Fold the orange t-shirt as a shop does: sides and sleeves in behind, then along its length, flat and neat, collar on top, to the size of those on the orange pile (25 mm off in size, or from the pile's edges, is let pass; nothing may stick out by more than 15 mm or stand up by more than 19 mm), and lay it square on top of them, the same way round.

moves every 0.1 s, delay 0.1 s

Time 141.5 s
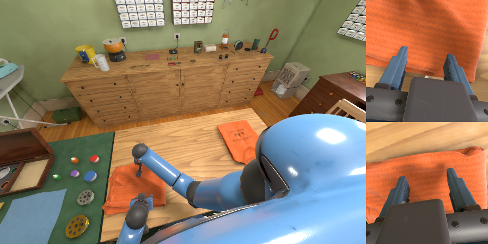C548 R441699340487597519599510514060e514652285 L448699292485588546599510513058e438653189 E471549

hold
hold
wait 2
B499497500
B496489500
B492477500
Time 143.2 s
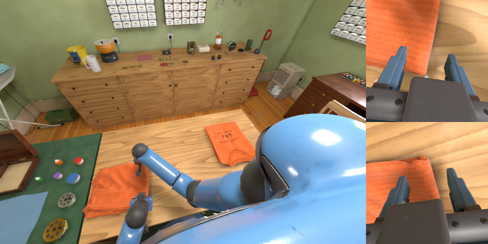C548 R441699340487597519599510514060e514652287 L448699292485588546599510513061e439653190 E471549

hold
R502504502 L502503502
R500507501 L500507502
R499510500 L499509502
R500512500 L500510502
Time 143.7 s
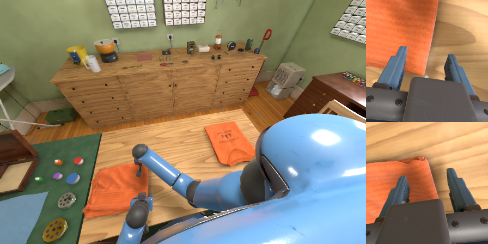C548 R440700340487597519599510514060e513652286 L448701292485588545599510513061e438653190 E471549

R502513501 L502512503
R502514501 L503513503
R502515501 L503513503
R502515501 L502514503
R501515500 L501514503
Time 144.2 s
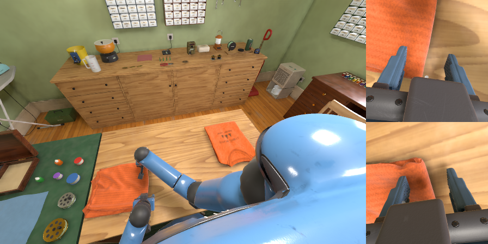C548 R441707340487597519599510514060e514653286 L449707293485588546599510513061e437654191 E471549

R501515500 L501514503
R501513501 L502513502
R501512501 L502511502
R501510501 L501509502
R501508501 L501507502
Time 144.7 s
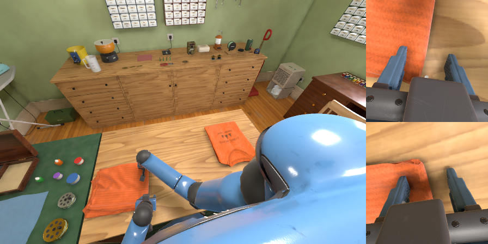C548 R442714339487597519599510514060e515653285 L450713294485588546599510513061e438654192 E471549

R501506501
L500503502
hold
hold
R498502501499500500494 L499502501499500500494
R497502501500500500489 L497501501499500500488
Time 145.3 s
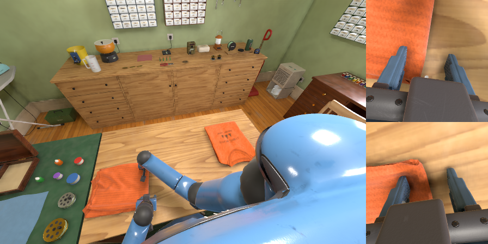C548 R442715339487597519599511514060e515653285 L450714294484588546599511513061e438654193 E471549

R497502501500500500500 L497501501
R497502501500500500491 L497502501500500500483
R497502501 L497502501
R497503501500500500494 L497502501500500500492
R496502501 L497502501
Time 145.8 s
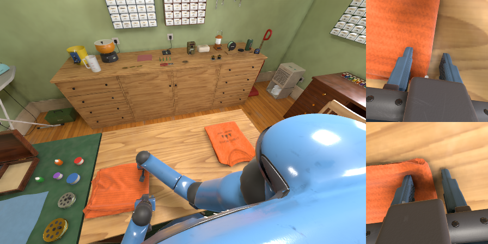C548 R441715339487597519598511513044e515653286 L448714294484588545599511513044e438654192 E471549

R496502501499500500495 L497502501500500500494
R496502501 L497502501
R497503501500500500494 L497502501500500500495
R497503501 L497502501
R497502501500500500494 L497502501499500500494
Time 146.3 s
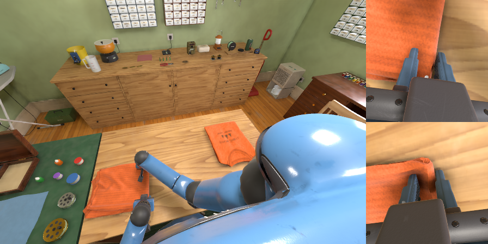C548 R439714339486597519598511513028e513652286 L447714294484588546598511513028e439654191 E471549

R497502501 L497502501
R497503502500500500494 L497502501500500500494
R496503502 L496502501
R496503501500500499494 L496502501500500500494
R496502501 L496502501
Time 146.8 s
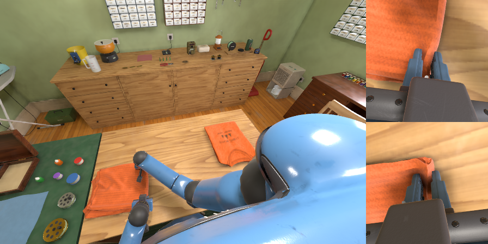C548 R437714339486597519598511513017e512652286 L445713294484588545599511513018e439654191 E471549

hold
R498503502 L498503501
R498503502499500501493 L499503501499500500494
R499503501499500501493 L499502501499500500494
R500504502500500500500
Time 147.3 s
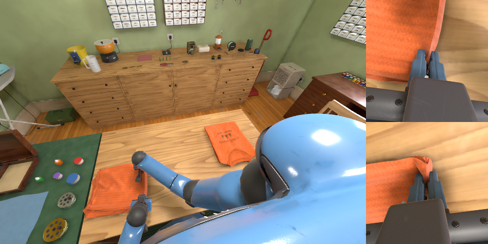C548 R436714339487597519598511513009e511651287 L444713294484588545598511513008e440654191 E471549

hold
R499504502 L500504502
hold
hold
hold
hold
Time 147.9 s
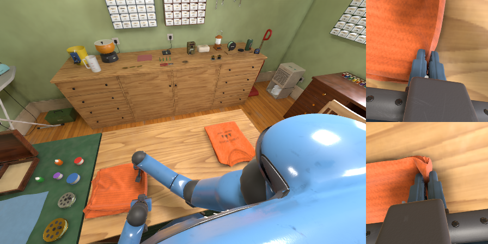C548 R436714339487597519598511513009e511651287 L444713294484588545598511513008e440654191 E471549

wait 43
R500502502 L499502501
R500497502e504495496 L499496501e497491494
R499489502e504486496 L500488501e497482495
R499482502e504481496 L500481502e497477495
R500476502e505481496 L501476502e497477494
R500477502e505482496 L501476501e497477494
